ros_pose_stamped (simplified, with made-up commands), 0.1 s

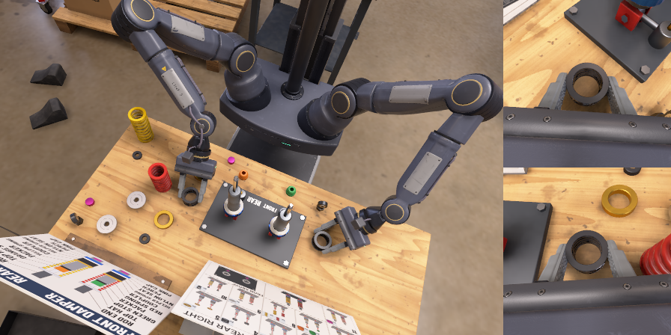R 518 -138 21, 71 12 -70, 17 -99 0, 51. L 483 274 22, 46 -55 -69, -76 -64 1, 52. Base. Camera 799 99 916, -45 -11 -89, -39 92 8
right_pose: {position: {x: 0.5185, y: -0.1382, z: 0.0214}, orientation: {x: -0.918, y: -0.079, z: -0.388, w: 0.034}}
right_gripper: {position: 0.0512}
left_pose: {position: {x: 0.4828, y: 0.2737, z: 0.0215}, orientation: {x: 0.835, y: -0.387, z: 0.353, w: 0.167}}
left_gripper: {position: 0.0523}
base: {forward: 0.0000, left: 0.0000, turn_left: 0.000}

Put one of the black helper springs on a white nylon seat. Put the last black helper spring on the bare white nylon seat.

right_pose: {position: {x: 0.5189, y: -0.1380, z: 0.0235}, orientation: {x: -0.918, y: -0.079, z: -0.388, w: 0.034}}
right_gripper: {position: 0.0413}
left_pose: {position: {x: 0.4830, y: 0.2733, z: 0.0237}, orientation: {x: 0.835, y: -0.387, z: 0.353, w: 0.167}}
left_gripper: {position: 0.0411}
base: {forward: 0.0001, left: 0.0000, turn_left: 0.000}
